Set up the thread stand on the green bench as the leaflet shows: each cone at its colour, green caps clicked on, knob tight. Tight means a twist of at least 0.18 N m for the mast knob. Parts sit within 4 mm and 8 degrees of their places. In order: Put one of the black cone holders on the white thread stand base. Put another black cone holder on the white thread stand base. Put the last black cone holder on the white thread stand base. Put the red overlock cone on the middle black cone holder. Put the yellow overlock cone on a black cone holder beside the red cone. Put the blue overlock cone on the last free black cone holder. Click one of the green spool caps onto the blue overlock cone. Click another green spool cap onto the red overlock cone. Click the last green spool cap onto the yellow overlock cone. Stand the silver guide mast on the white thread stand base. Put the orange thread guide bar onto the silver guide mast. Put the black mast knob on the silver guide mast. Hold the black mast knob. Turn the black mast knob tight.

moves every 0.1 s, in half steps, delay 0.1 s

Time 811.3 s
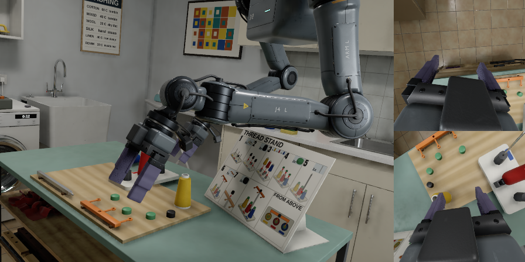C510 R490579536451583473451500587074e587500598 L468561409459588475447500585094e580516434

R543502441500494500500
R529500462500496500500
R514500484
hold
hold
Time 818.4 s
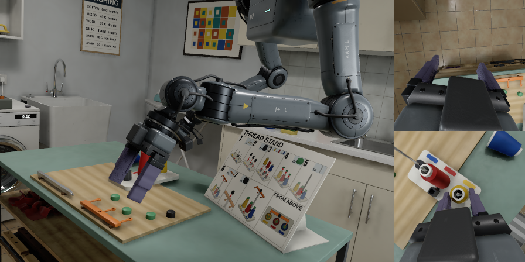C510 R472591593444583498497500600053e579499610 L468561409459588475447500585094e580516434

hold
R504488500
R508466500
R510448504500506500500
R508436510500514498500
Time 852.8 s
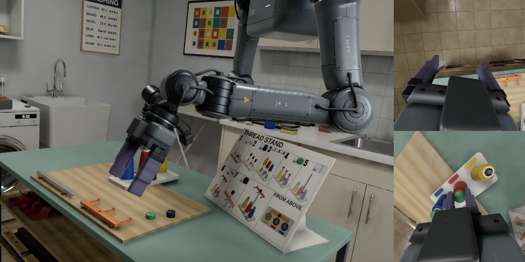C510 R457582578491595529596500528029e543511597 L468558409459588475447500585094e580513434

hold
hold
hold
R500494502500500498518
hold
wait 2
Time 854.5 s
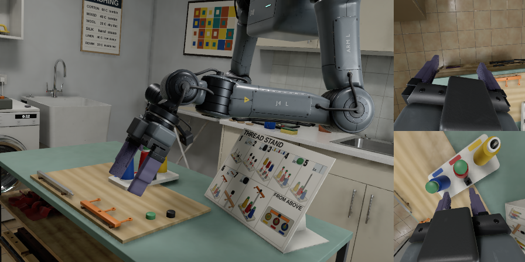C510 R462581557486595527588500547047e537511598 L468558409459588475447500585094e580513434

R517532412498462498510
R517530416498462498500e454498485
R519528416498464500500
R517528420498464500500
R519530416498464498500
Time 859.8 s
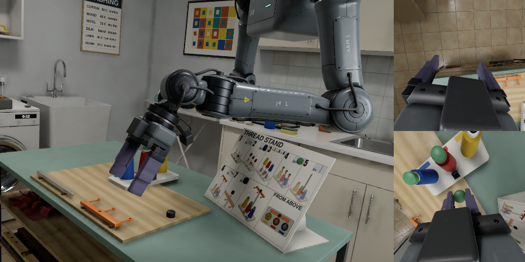C510 R473580562490596527593500536028e547509603 L468558409459588475447500585094e580513435

R498486598500534500500
R498486596502528500500
R497486588502524500500
R499488568502516500500
R499492542502510500500
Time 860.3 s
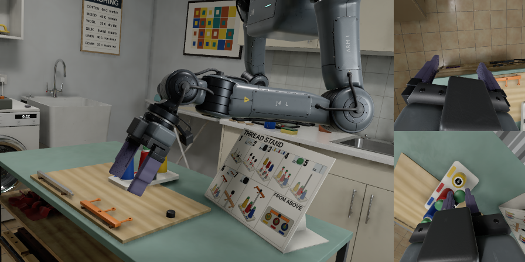C510 R472576588498596529600500507028e559509599 L468558409459588475447500585094e580513435

R498496520
hold
hold
hold
hold
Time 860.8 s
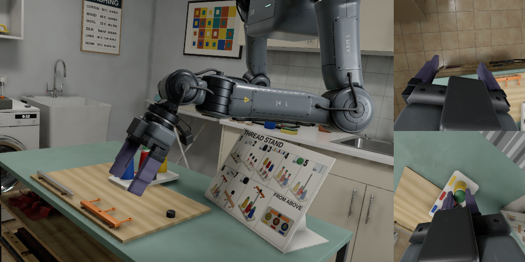C510 R472575594499595530600500503028e560509598 L468558409459588475447500585094e580513434

R498500500
hold
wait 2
R500510500
R500518500
R500518500
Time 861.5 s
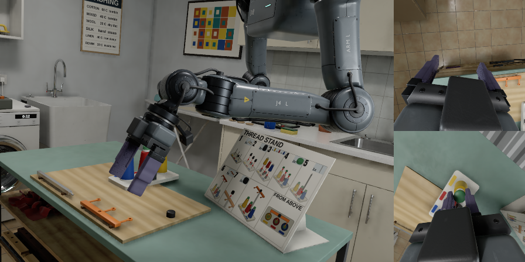C510 R472576594499595530600500503028e559509598 L468558409459588475447500585094e580513434

R500516500
R500512500
R500512500
R500512500
R500514500
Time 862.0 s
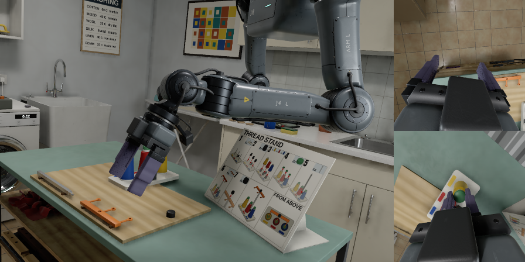C510 R472581594499595530600500503028e558509598 L468558409459588475447500585094e580513434

R500514500
R500514500
hold
hold
R500504500
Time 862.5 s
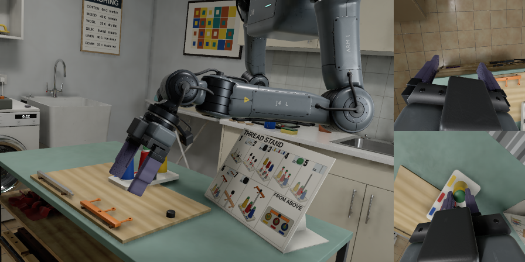C510 R472582594499595530600500503028e558509598 L468558409459588475447500585094e580513434

R500496500
R500494500
hold
hold
R500494500500500500518
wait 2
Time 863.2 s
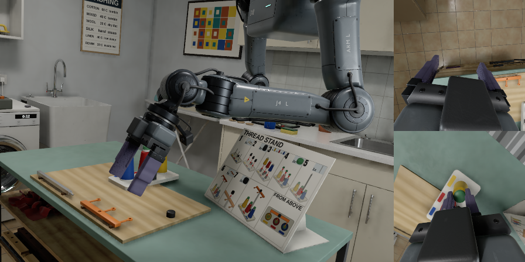C510 R472582594499595530600500503028e558509598 L468558409459588475447500585094e580513434

hold
hold
hold
R500496500
R500476498
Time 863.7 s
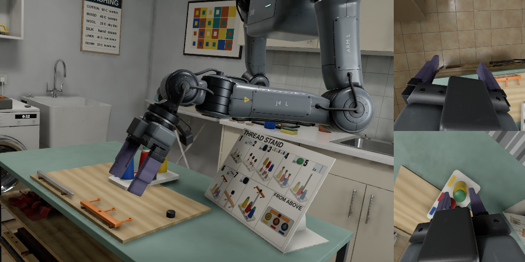C510 R472581594499595530600500503046e559509598 L468558409459588475447500585094e580513434

R504454496
R518430500
R530414503500500498540
R536412505500500498540
R536418505500500500540e538490495
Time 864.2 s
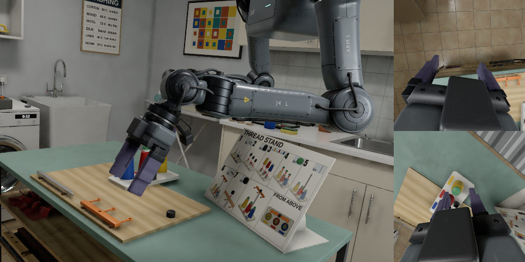C510 R477561594499596530600500503046e566507599 L468558409459588475447500585094e580513434

R528436506500500500540
R520458504500502500540
R510478502500502498536
hold
hold
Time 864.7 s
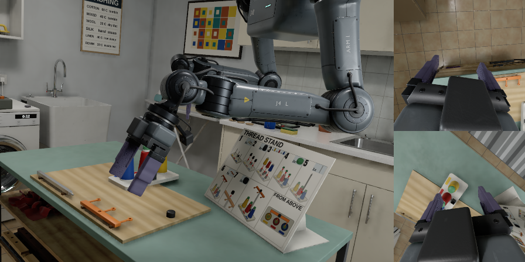C510 R482551595499596529600500503093e571506597 L468558409459588475447500585094e580513434

hold
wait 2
B500500498
B500500489
B499500477
B499500465
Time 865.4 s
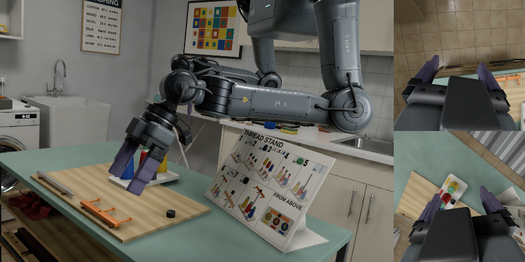C510 R483551595500596529600500501094e572506597 L467558410459588475448500585094e579513434

B499501454
B499501444
B498501436
B498501431
B498502427
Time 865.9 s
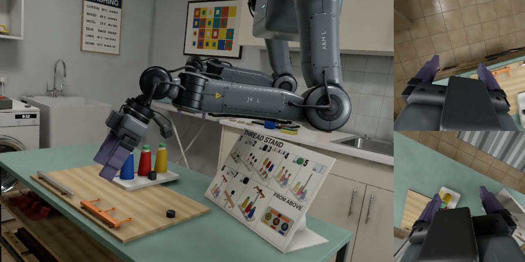C510 R501551608505596529598500483094e589506594 L451558429455588483465500593094e566513432

B498502424
B498501424
B499501427
B499501431
B498501436
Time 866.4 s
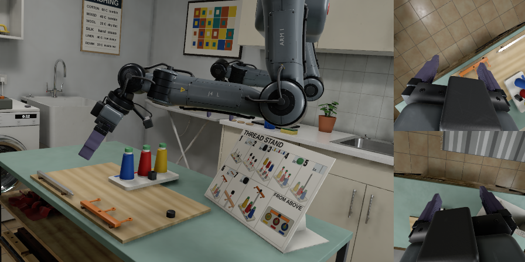C510 R533551621513596526590500456094e613506582 L434558463452588497492500600094e545513433

B498501444
B499501454
B499501464
B499501476
B500500488
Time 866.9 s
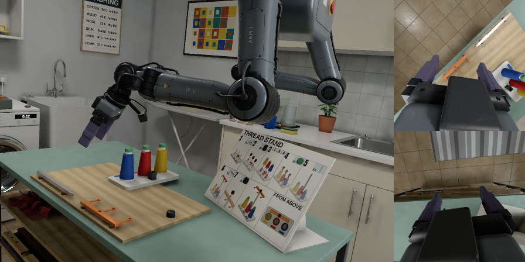C510 R558551624518596523578500438094e628506568 L428558490453588507513500599094e529513438

hold
hold
hold
hold
hold
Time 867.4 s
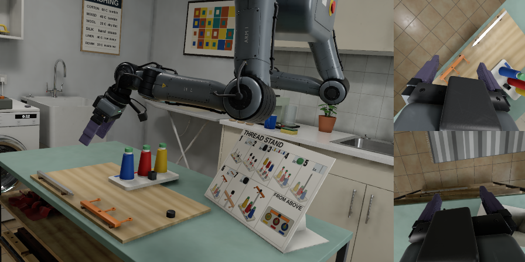C510 R559551624519596522578499437094e628506568 L428558492453588507515500599094e529513438

L488510513501504501460
L471522528503508503460
L456534544502516506460
L447542552502524509500
L443546556504528510460
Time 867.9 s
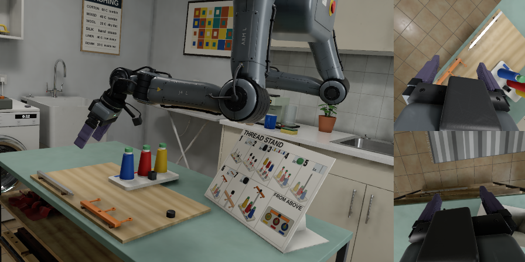C510 R559551624519596523578500437094e628506569 L422562498451587512521499598086e526515444

L444546558506530510471
L446544559506532510500
L446542556505532512500
L444544558505532512500
L444546558505532512500
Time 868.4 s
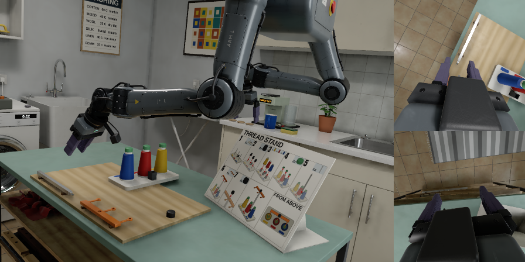C510 R559551624519596523578500437094e628506569 L405576515449580531551499586042e509515456

L447544555505528509500
L452540551504524507500
L462530536502516506500
L475520523503508503500
L490510509500504500500
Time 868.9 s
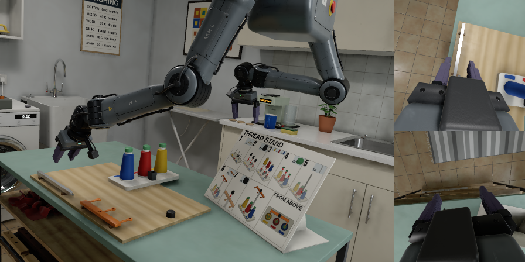C510 R559551624519596523578500437094e628506569 L392586528451575545568500574042e491510465

hold
hold
hold
R500504500 L500506500
R500518500e500518500 L500518500e500518500
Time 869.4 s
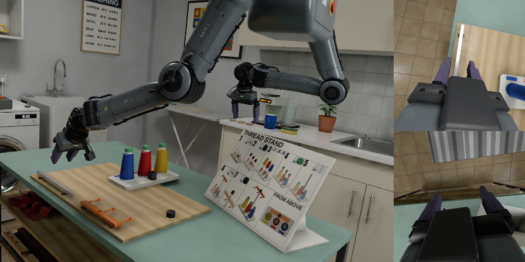C510 R559551624519596522578500437094e628506568 L392588529452575545568500573042e490509465

R500534500e500536500 L500534500e501536499
R501546499e500544500 L501546499e500544500
R500548500e500542500 L500548500e497540503
R500544500e500540500 L499544501e499540501
R500532500e500542500 L500534500e503542497
